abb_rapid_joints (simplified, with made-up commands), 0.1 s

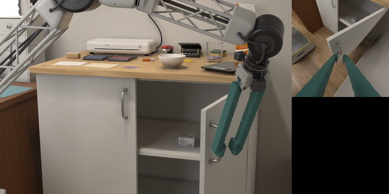R joints -8 42 67 24 85 57, 953 285 232, -27 37 -89, 81 58 0, 28. Torso joints 133. Camera 1128 -1123 717, -29 93 -22, 95 30 -1
MoveAbsJ [-7.6,42.5,66.9,23.8,84.8,57.0], v10, fine, tool0;
g_MoveTo 27.9;
Set_torso [132.9];

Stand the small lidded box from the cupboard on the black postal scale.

MoveAbsJ [-4.6,43.3,64.1,24.6,86.7,57.8], v300, fine, tool0;
g_MoveTo 63.5;
